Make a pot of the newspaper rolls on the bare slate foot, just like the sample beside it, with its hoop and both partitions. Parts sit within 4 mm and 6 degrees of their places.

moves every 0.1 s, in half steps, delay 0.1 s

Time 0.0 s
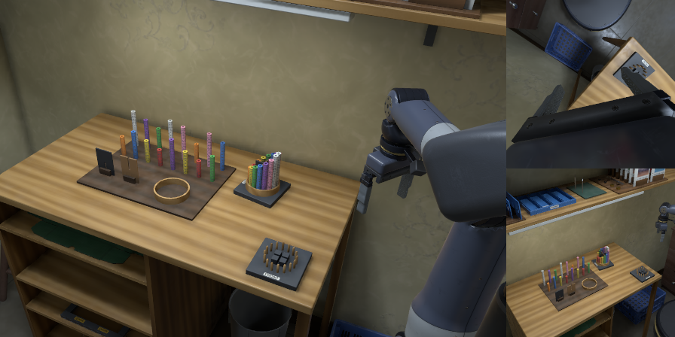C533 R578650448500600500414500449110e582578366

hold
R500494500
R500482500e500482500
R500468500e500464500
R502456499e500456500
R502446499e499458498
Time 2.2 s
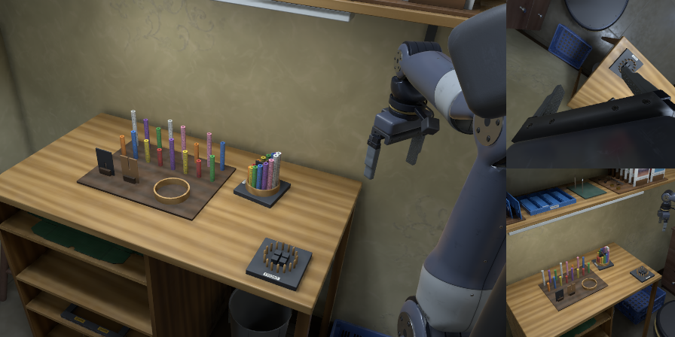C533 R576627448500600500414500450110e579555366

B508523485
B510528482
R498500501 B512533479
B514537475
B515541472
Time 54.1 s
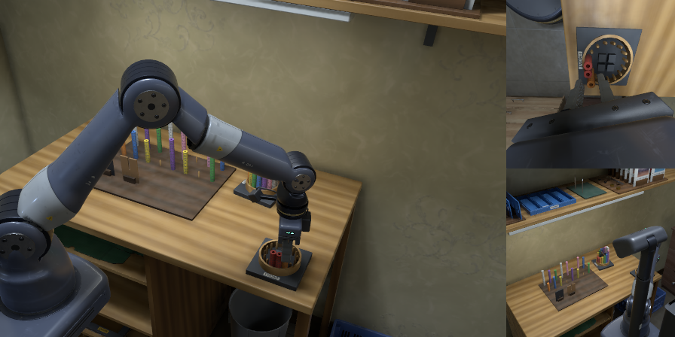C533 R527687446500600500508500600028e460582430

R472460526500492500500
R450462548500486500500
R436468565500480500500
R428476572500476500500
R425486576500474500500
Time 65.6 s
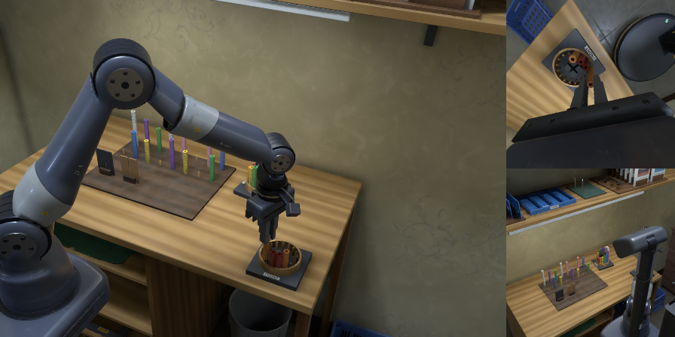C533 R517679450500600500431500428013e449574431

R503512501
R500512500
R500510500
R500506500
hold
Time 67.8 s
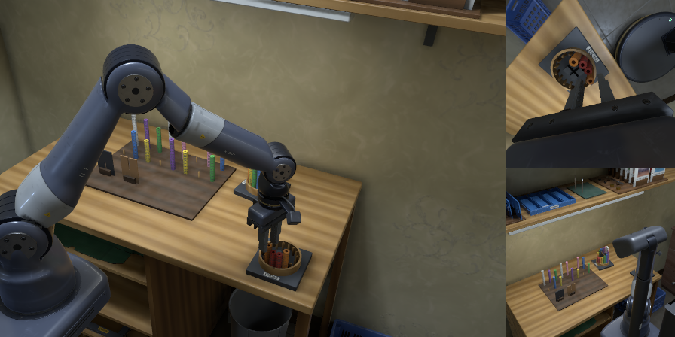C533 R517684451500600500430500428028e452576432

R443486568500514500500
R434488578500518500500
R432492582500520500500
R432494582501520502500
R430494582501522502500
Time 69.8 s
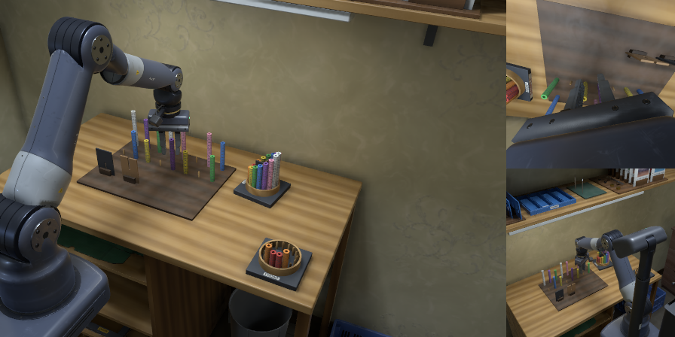C533 R444676540501600500400501500028e417578472

R432498582501520502500
R433502579503518501500
R440508570503514501500
R452512556500510500500
R472516533500506500500
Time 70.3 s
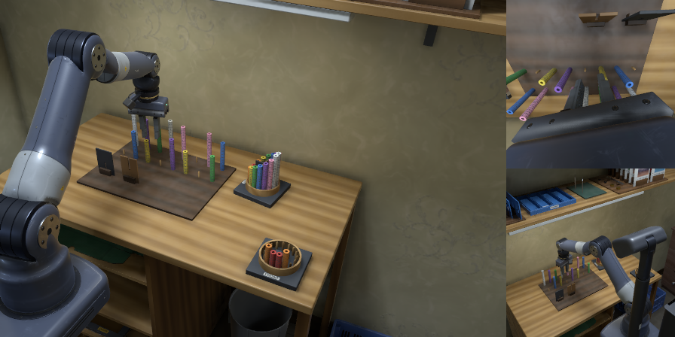C533 R426677561500600500401500516028e410589486

R488518513
R499512503
R499504498
hold
hold
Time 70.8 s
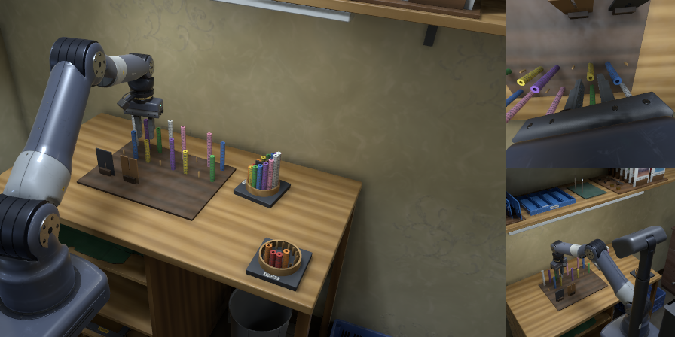C533 R423681564500600500402501518028e410591487

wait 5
R503496497
hold
hold
hold
R501510497
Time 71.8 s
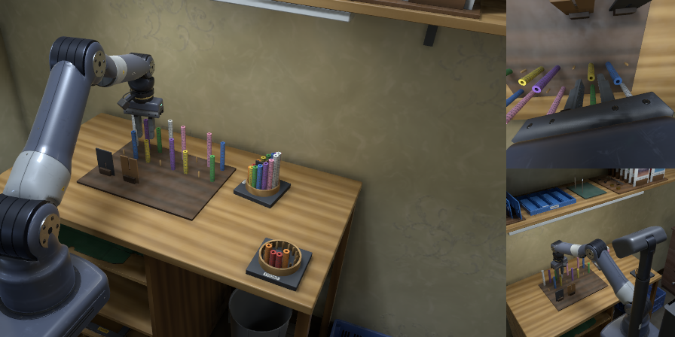C533 R424680564500600500402500518028e410591487

R501522497
R501526497
R501522497
R501512497
hold
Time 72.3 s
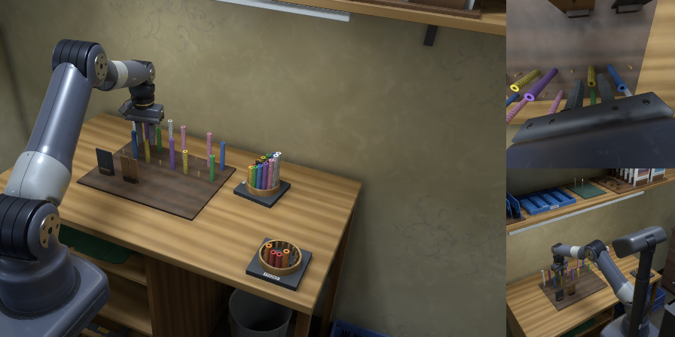C533 R424686564500600500402500518028e410593489

hold
R499498498500500500483
hold
hold
hold
R501490497
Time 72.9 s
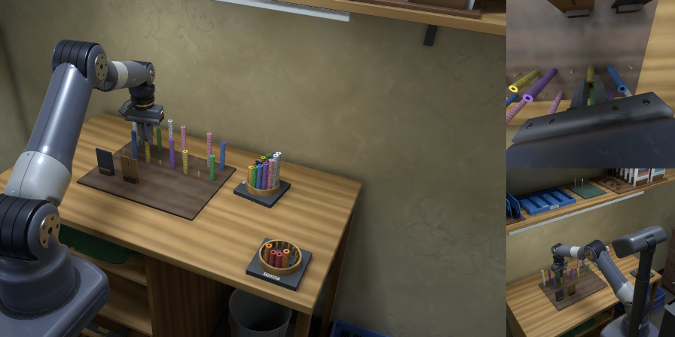C533 R424686564500600500402500518014e410593489

R501474497
R502464499
R501462497
R514470481
R537482453500496500500
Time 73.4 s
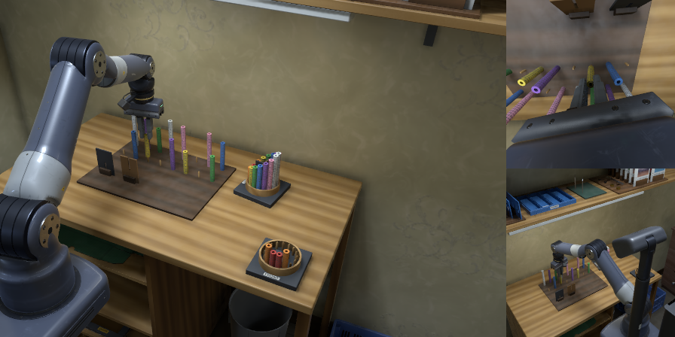C533 R424679564500600500402501518013e410590486

R558490429500492500500
R566492417500488500500
R569492414500486500500
R571490413500486500500
R570490411500488500500
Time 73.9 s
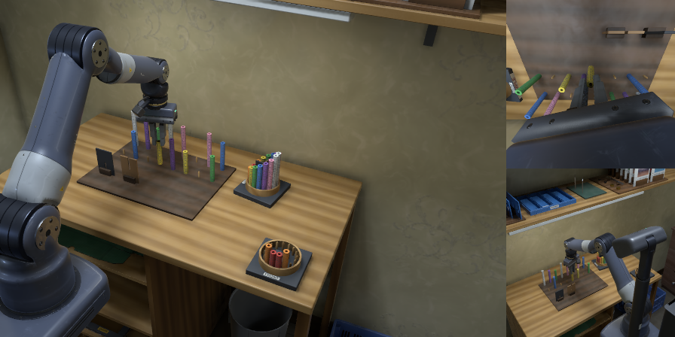C533 R441677544500600500400500508013e417578472

R570492411500488500500
R573492413500486500500
R571492413500486500500
R570492411499486498500
R570492411497486499500
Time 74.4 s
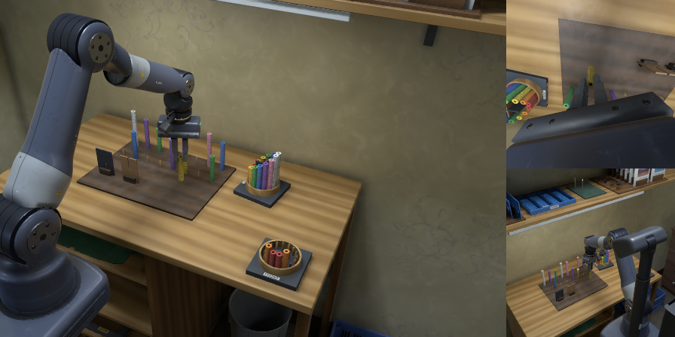C533 R460675520500600500400500496013e424570458

R571492413498486501500
R571492413500486500500
R571492413499486498500
R569492414499488498500
R570492411500488500500
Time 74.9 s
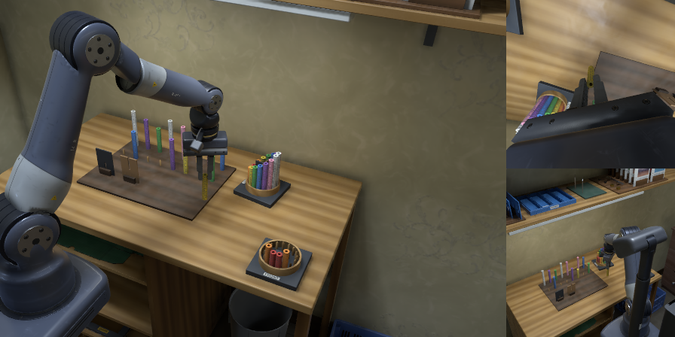C533 R479673496500600500402500482013e430568447

R570492411500486500500
R571494413497486499500
R571494413497486499500
R571496413499486498500
R569500414499488498500
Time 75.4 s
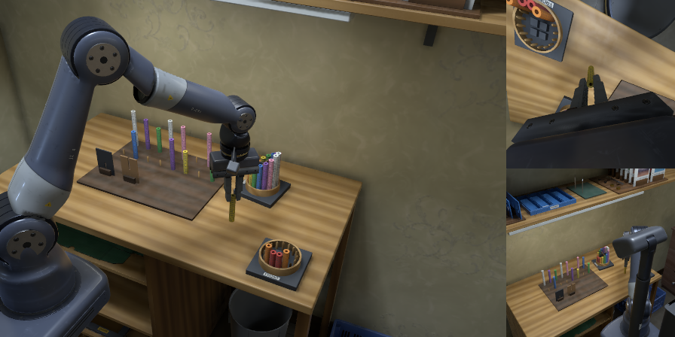C533 R499671472500600500405499470013e438568437

R564504418500490500500
R557508427500492500500
R543514446
R523520471499498498500
R506518489
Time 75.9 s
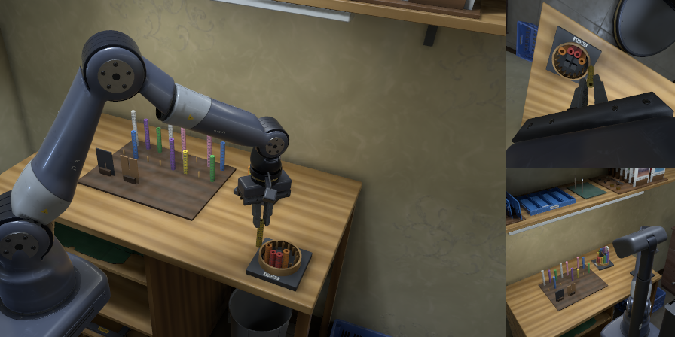C533 R514674454499600500407499463013e447572432

R501508497
hold
hold
hold
hold
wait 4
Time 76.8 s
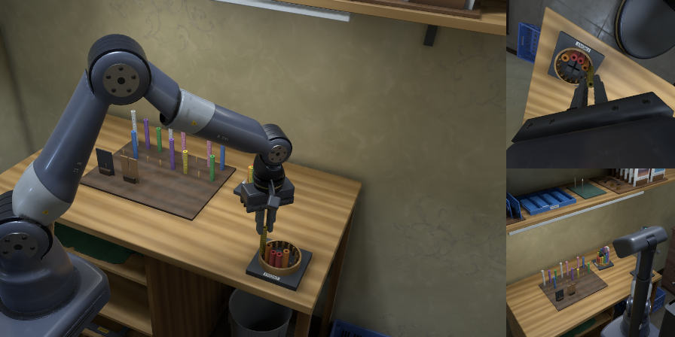C533 R514676453500600500407500462013e447572432

hold
hold
R496500501
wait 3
R506504500
R513508501
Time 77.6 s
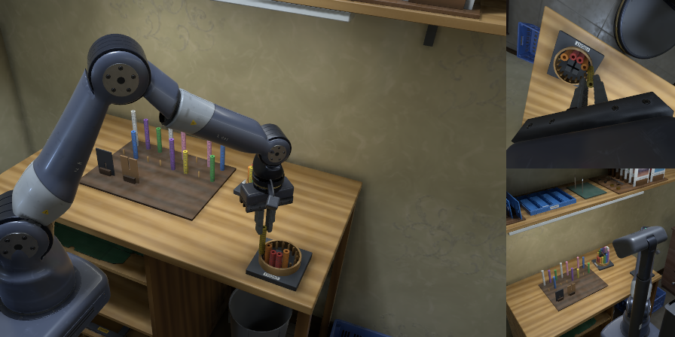C533 R514676454500600500407500462013e447573432

R511512500
R504512500
R500510500
R498510501
R497506499
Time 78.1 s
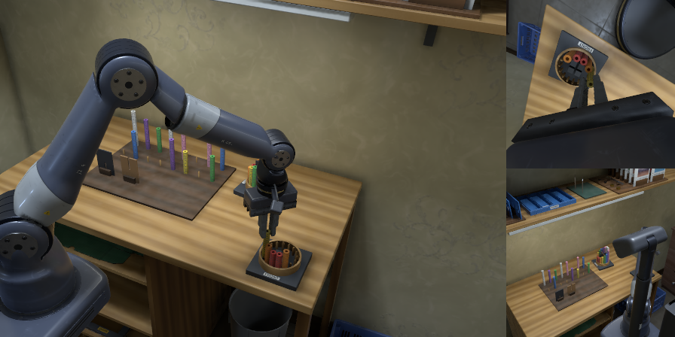C533 R516680454500600500407500462013e450574433

hold
hold
R500500500
hold
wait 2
R497510499
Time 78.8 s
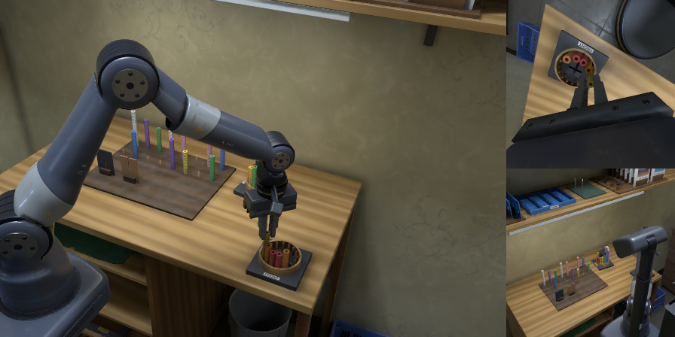C533 R516680454500600500407500462013e450575433

R497522499
R497522499
R498514501
hold
R500502500500500500515
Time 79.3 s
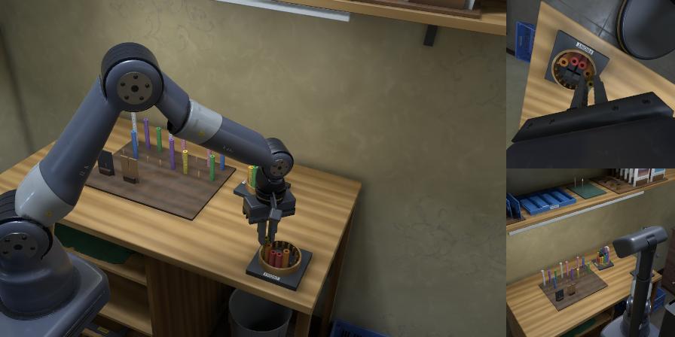C533 R516684454500600500407500462013e452576433

hold
hold
hold
R497496499
R496484501
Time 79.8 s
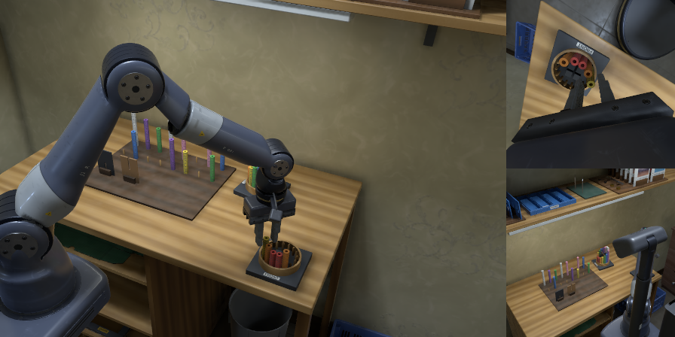C533 R516685454500600500407500462028e452576433

R492470507
R480472532500506500500
R464480555500510500500
R451488576500516500500
R445490587500520500500
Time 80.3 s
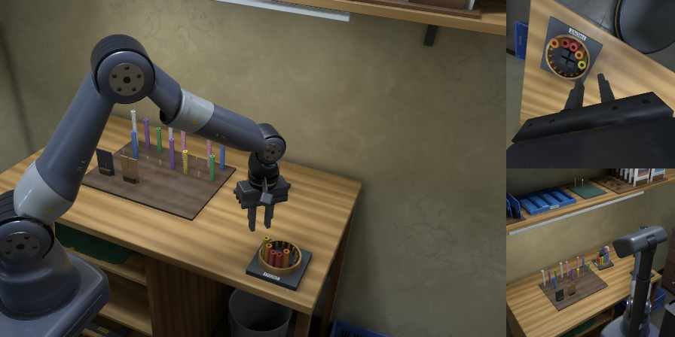C533 R510679463500600500405500467028e447573436

R444492592500522500500
R443494590500524500500
R442496590503524501500
R442496590503524501500
R443496590500524500500
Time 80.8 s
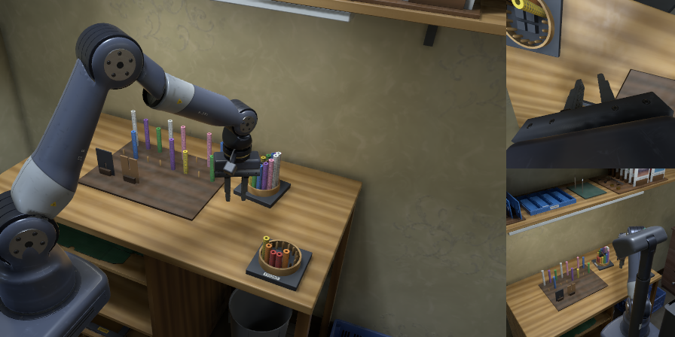C533 R493678490500600500400500491028e438572448

R442496590500524500500
R442494592501524502500
R443494590501524502500
R443496590502524499500
R443496590502524499500
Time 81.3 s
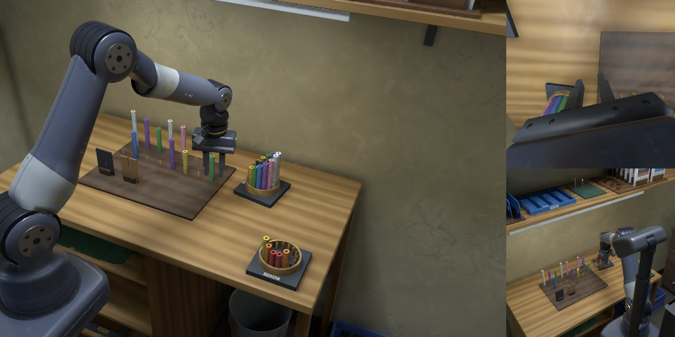C533 R479677513500600499401500512028e434574457

R442496590501524502500
R442496590501524502500
R443500590502522499500
R445504587502518499500
R451508576500516500500
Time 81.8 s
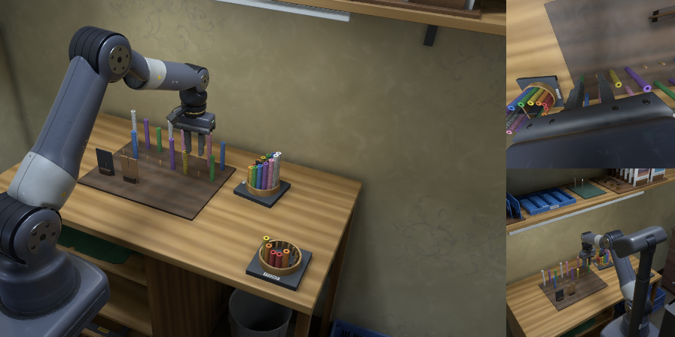C533 R462676541501600500406501535028e427582473

R459512564501512502500
R474516538503506501500
R489518515
R497512503500502500500
hold
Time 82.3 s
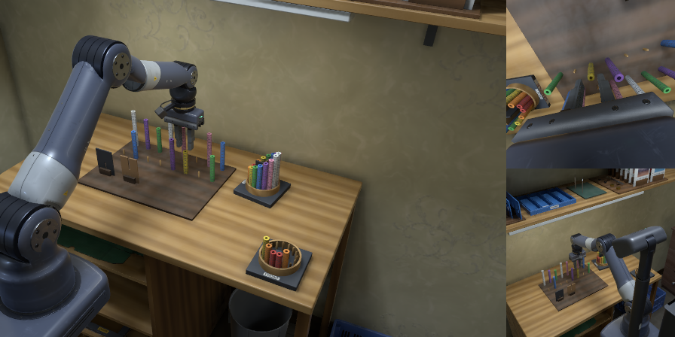C533 R456681551500600500409500541028e425588480

hold
hold
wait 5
R500498496
hold
R501496497
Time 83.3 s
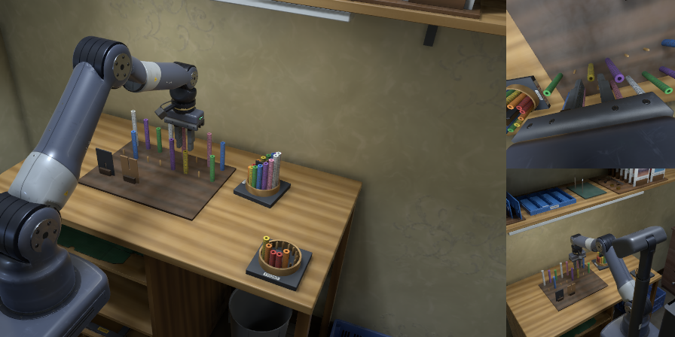C533 R456681550500600500409500541028e425588480

hold
hold
R499510498
R499522498
R499526498
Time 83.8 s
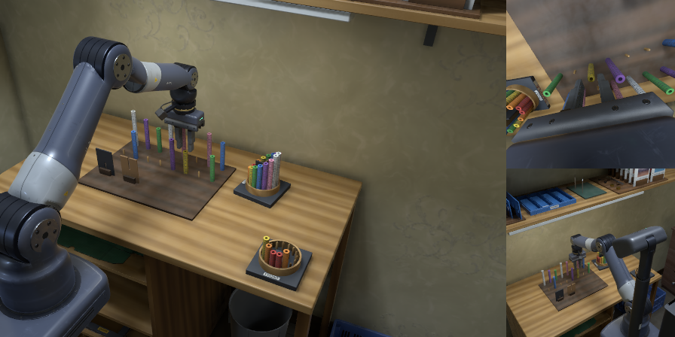C533 R456683550500600499409500541028e426589481

R501520497
R500512496
hold
hold
R500498500502500499483
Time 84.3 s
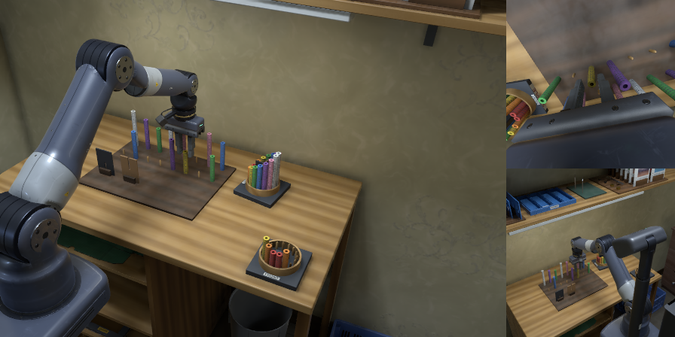C533 R456686550500600499409500541028e426590482

hold
R499498498
hold
R499496498
R499482498
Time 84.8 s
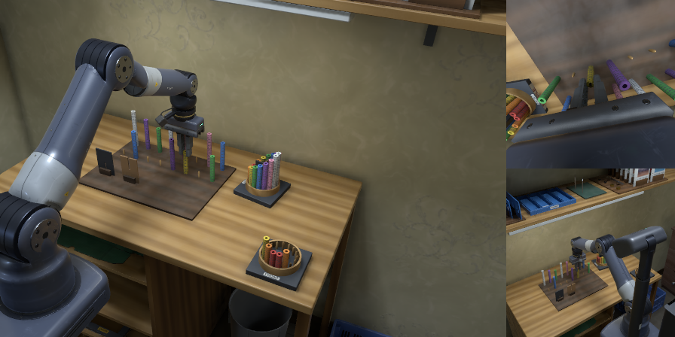C533 R456686550500600500409500541014e426590481

R501468497500500500497
R501462497
R504464494
R524476469500498500500
R547488440
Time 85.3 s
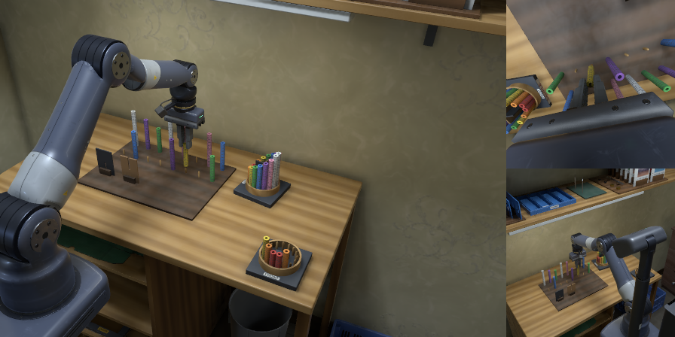C533 R458678548501600500408500540014e426586478

R563494421500498500500
R567494415498496501500
R570492411
R568492412500498500500
R568492412500498500500
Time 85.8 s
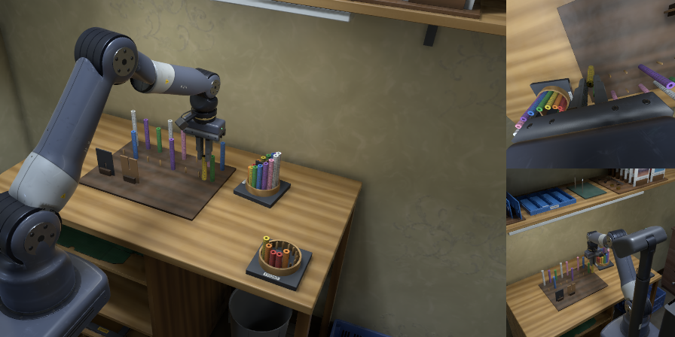C533 R476677525500600500408500538014e433579465

R569494414500496500500
R568494412
R568494412498498501500
R570494411499498498500
R570494411499496498500
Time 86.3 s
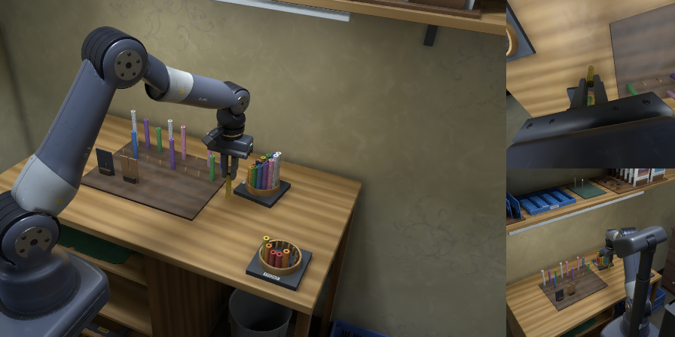C533 R495675501500600500407500536014e440576453

R566494413
R567494415500498500500
R569494414500496500500
R568494412
R568496412497498499500
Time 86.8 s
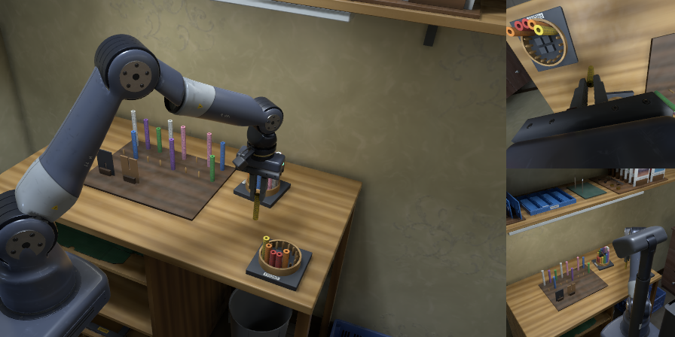C533 R514674478499600500405499533014e449577443

R566494413499496498500
R565494411500496500500
R558496410
R543498414499498498500
R526502425499498498500
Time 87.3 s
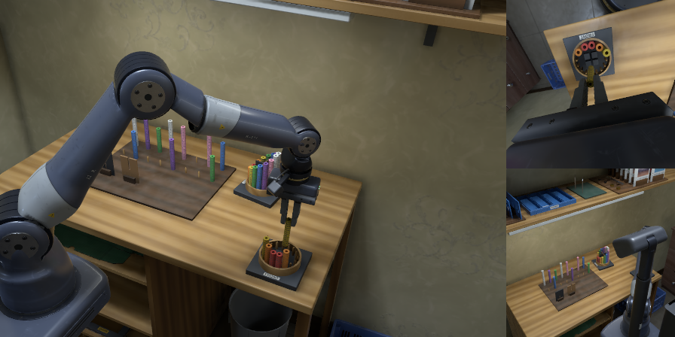C533 R531673454499600500405499530014e457580433

R511510452
R504518477
R500512494
hold
hold
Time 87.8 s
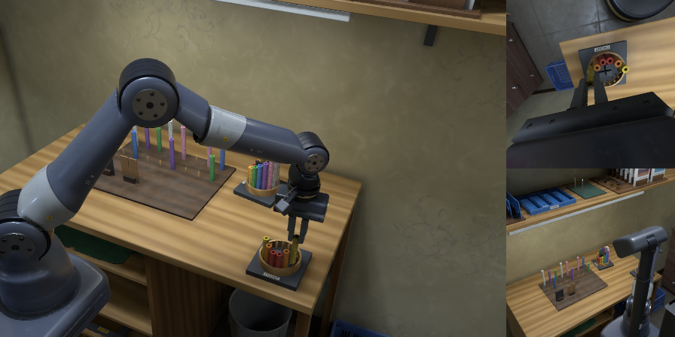C533 R532676447500600499404500530014e459581430

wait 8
R496500501
hold
hold
hold
R496504501
R494510502
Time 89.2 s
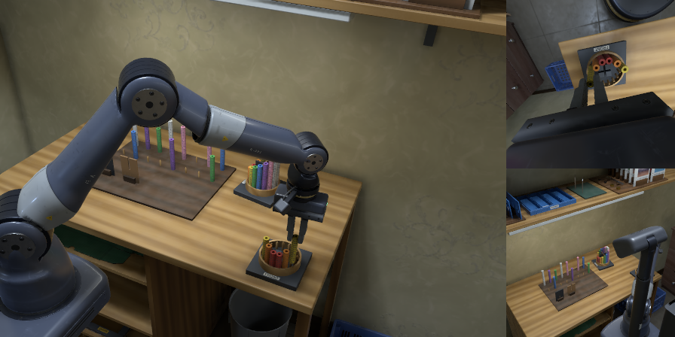C533 R532677447500600499404500530014e459581430

R494512500
R496512500
R497510499
R498510501
hold
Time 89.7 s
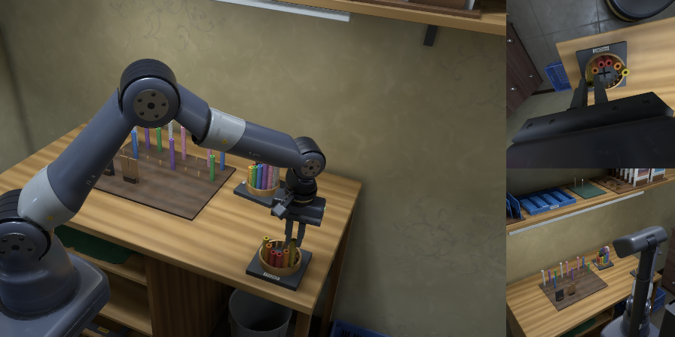C533 R531680448500600499404500530014e459582431

hold
hold
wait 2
R497512499
R497522499
R499520498
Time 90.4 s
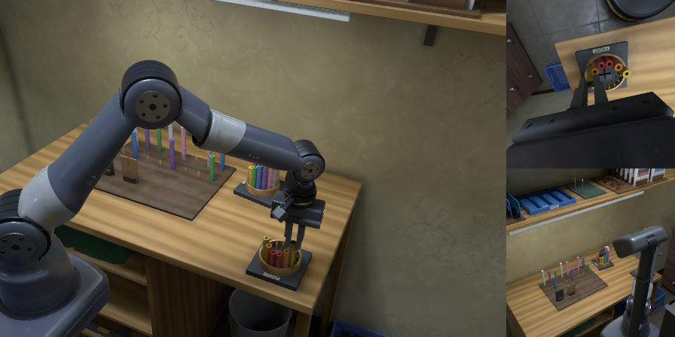C533 R531683448500600499404500530014e460583431

R499510498
R497504499
R497502499500498500514
hold
hold
